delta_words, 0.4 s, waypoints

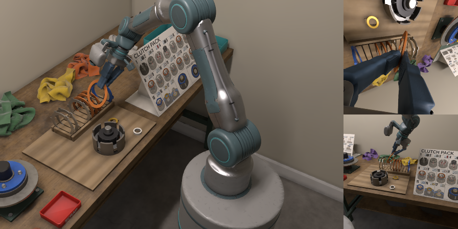R -231 893 1206, -46 85 -27, -60 -52 -61, 3. Base. Camera 1108, 3 65 76, 100 -5 0

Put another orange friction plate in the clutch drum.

R right 48 down 2 near 77 tipnear 18 cw 14 tipleft 22 close 3 B500500500
